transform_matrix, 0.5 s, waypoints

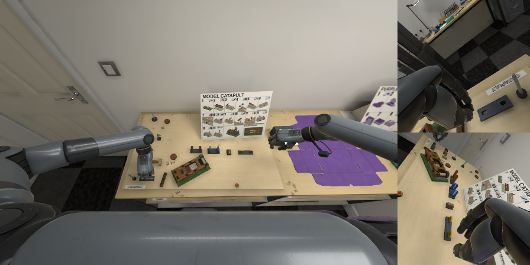R 432 -391 183, 1 0 -100, 42 91 0, 19, tips 17 29 124, 25 64 125, 6 65 125, -13 40 67. L 333 259 96, -1 0 -100, 99 11 -1, 7, tips 16 -34 123, 24 -57 125, 6 -59 124, -13 -41 57. Base. Head 0 56. Camera 121 0 774, 56 0 -83, 0 -100 0
right matrix: -0.906 0.423 0.011 0.432 0.423 0.906 -0.002 -0.391 -0.011 0.003 -1.000 0.183; gripper: 0.019; thumb: 0.017 0.029 0.124; index: 0.025 0.064 0.125; middle: 0.006 0.065 0.125; ring: -0.013 0.040 0.067
left matrix: -0.109 0.994 -0.012 0.333 0.994 0.109 0.004 0.259 0.005 -0.012 -1.000 0.096; gripper: 0.007; thumb: 0.016 -0.034 0.123; index: 0.024 -0.057 0.125; middle: 0.006 -0.059 0.124; ring: -0.013 -0.041 0.057
base: 0.000 0.000 0.000
head: -0.001 0.976

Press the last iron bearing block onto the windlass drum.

right matrix: -0.906 0.423 0.011 0.432 0.423 0.906 -0.002 -0.390 -0.011 0.003 -1.000 0.183; thumb: 0.017 0.030 0.124; ring: -0.013 0.040 0.066
left matrix: -0.295 0.955 -0.023 0.356 0.955 0.296 0.011 0.138 0.017 -0.019 -1.000 0.097; gripper: 0.000; thumb: 0.020 -0.054 0.116; index: 0.023 -0.044 0.121; middle: 0.006 -0.051 0.121; ring: -0.013 -0.042 0.057
